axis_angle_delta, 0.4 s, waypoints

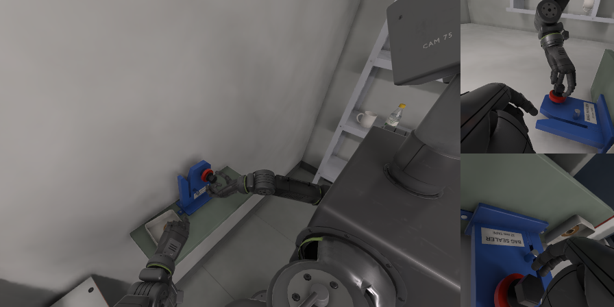R 498 -80 138, 100 1 1, 0 70 -72, 50, tips 13 8 104, 20 71 105, 6 71 105, -8 34 55, -18 33 50. L 427 143 144, 70 -42 -58, 0 81 -58, 44, tips 13 0 105, 13 -78 106, 5 -37 62, -9 -34 56, -18 -33 50. Base. Camera 115 325 715, 48 -62 -62, -75 -66 7

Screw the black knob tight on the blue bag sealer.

right position: 0.0 -0.1 0.0; rotation: -1.00 0.01 -0.01 55.0; gripper: 4.6; thumb: 0.0 0.5 0.1; index: 0.0 -0.2 0.0; middle: 0.0 -0.3 0.0; ring: 0.0 -0.1 0.0; little: 0.0 0.0 0.0
left position: 0.0 0.0 0.0; rotation: -0.96 -0.19 -0.20 0.1; gripper: 4.4; thumb: 0.0 0.0 0.0; index: 0.0 0.0 0.0; middle: 0.0 0.0 0.0; ring: 0.0 0.0 0.0; little: 0.0 0.0 0.0
base: 0.0 0.0 0.0
